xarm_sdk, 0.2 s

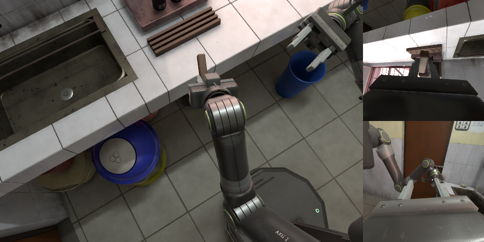R 478 -20 1124, -25 96 13, 95 22 22, 55. L 582 170 1017, 68 -27 -68, 38 93 1, 21. Camera 359 373 1623, 24 -14 -96, -51 -86 0
right.set_servo_cartesian([477.9, -20.4, 1123.6, 59.7, -75.3, -135.6])
right.set_gripper_position(427)
left.set_servo_cartesian([581.8, 170.0, 1017.0, 178.8, 46.8, 156.8])
left.set_gripper_position(163)

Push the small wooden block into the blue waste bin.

right.set_servo_cartesian([477.9, -20.3, 1123.6, 59.5, -75.3, -135.5])
left.set_servo_cartesian([562.0, 163.0, 1033.9, 176.7, 48.3, 146.3])
left.set_gripper_position(120)
